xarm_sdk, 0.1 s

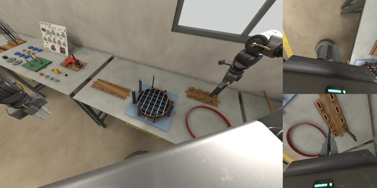R 410 -644 203, 0 0 -100, 56 -83 0, 6. L 462 399 223, 0 0 -100, 59 -81 0, 18. Base. Head -15 53. Camera 122 -20 693, 58 -16 -80, -26 -97 0
right.set_servo_cartesian([410.0, -644.2, 202.9, 179.9, 0.0, 33.8])
right.set_gripper_position(45)
left.set_servo_cartesian([462.0, 399.4, 222.9, 180.0, 0.1, 36.1])
left.set_gripper_position(136)
base.move(0.0, 0.0, 0.0)
head.move(-15.0, 53.0)

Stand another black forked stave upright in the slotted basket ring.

right.set_servo_cartesian([428.4, -610.9, 202.7, 179.9, 0.0, 23.3])
right.set_gripper_position(0)
left.set_servo_cartesian([461.9, 399.7, 222.9, 179.9, 0.1, 36.1])
